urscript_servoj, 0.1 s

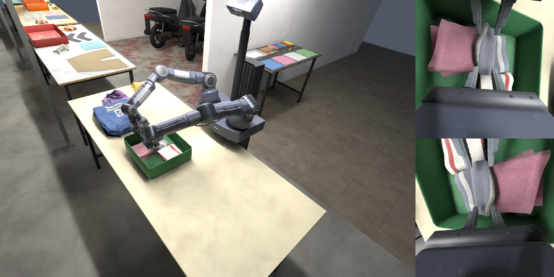R joints 10 71 25 51 -34 83 -72, 581 -161 86, -31 14 -94, 95 0 -32, 30. L joints -5 80 21 45 -9 71 -67, 580 -59 85, -28 -47 -84, -95 0 32, 30. Torso joints 576. Base. Camera 1050 919 1045, -52 -56 -64, -77 63 8
servoj([0.1790, 1.2372, 0.4437, 0.8826, -0.5969, 1.4572, -1.2500]) # right
rq_move(185) # right
servoj([-0.0880, 1.3919, 0.3587, 0.7798, -0.1578, 1.2414, -1.1715]) # left
rq_move(184) # left
set_torso([0.576])
set_base([0.000, 0.000, 0.0000])

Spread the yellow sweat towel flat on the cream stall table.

servoj([0.2042, 1.1641, 0.4848, 0.9689, -0.6215, 1.4073, -1.2275]) # right
servoj([-0.0979, 1.3027, 0.3421, 0.8806, -0.1848, 1.1840, -1.1586]) # left
